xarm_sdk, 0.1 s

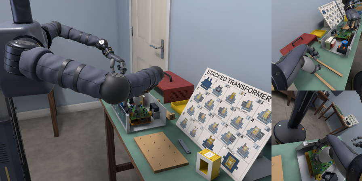R 460 -102 896, 2 6 -100, -77 64 2, 9, tips 14 33 124, 24 58 125, 6 56 125, -10 43 55, -22 42 51. L 467 299 952, -8 -39 -92, -86 49 -14, 22, tips 14 -28 124, 24 -65 125, 6 -65 125, -10 -41 66, -22 -39 60. Base. Camera 244 -1076 1397, 22 90 -37, 97 -24 -2
right.set_servo_cartesian([459.8, -102.1, 895.8, 178.8, 3.4, -129.7])
right.set_gripper_position(77)
right.move_thumb(14.3, 33.3, 123.9)
right.move_index(23.8, 58.4, 124.9)
right.move_middle(6.4, 55.5, 125.1)
right.move_ring(-10.0, 43.2, 55.4)
right.move_little(-22.0, 41.9, 50.5)
left.set_servo_cartesian([467.3, 298.6, 952.5, -171.5, -22.0, -123.1])
left.set_gripper_position(196)
left.move_thumb(14.5, -27.8, 124.4)
left.move_index(23.8, -64.9, 125.2)
left.move_middle(5.8, -65.0, 125.0)
left.move_ring(-10.2, -40.7, 66.3)
left.move_little(-21.8, -39.4, 59.7)
base.move(0.0, 0.0, 0.0)

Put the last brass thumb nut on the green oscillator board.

right.set_servo_cartesian([459.9, -102.2, 895.8, 178.8, 3.4, -129.7])
right.set_gripper_position(0)
right.move_thumb(15.2, 45.3, 120.1)
right.move_index(22.5, 52.2, 122.9)
right.move_middle(6.0, 49.4, 122.3)
right.move_ring(-10.1, 43.5, 55.3)
right.move_little(-21.4, 41.5, 50.7)
left.set_servo_cartesian([467.3, 298.3, 952.7, -171.5, -21.9, -123.2])
left.set_gripper_position(192)
left.move_thumb(14.6, -28.0, 124.4)
left.move_index(23.9, -64.6, 125.1)
left.move_little(-21.7, -39.5, 59.5)
